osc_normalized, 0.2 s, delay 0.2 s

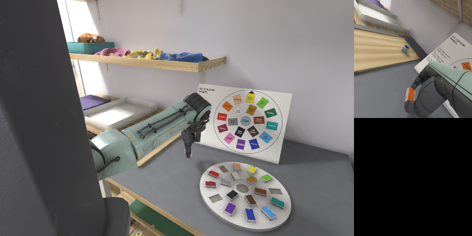R 411 -276 67, 1 0 -100, 98 -19 0, 20, tips 20 29 148, 20 83 150, 8 54 76, -14 51 67. Base. Camera -204 -163 484, 91 -10 -40, -11 -99 0

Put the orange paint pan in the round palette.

[-0.136, -0.271, -0.051, 0.001, 0.006, 0.170, 0.90, 0.000, 0.000, 0.000, 0.000, 0.000, 0.000, 0.000, 0.000, 0.000, 0.000, 0.000, 0.000, 0.000, 0.000, 0.000]
